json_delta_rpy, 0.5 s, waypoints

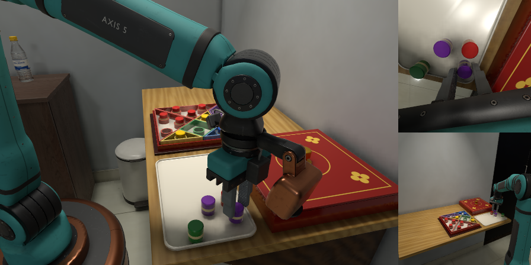R 598 -243 39, 0 0 -100, 80 60 0, 30. Camera 499 -579 366, 8 88 -46, 100 -10 0

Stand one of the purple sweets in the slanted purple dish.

{"arm": {"position": {"x": 0.3, "y": 7.7, "z": 30.3}, "grip": 0.21}}
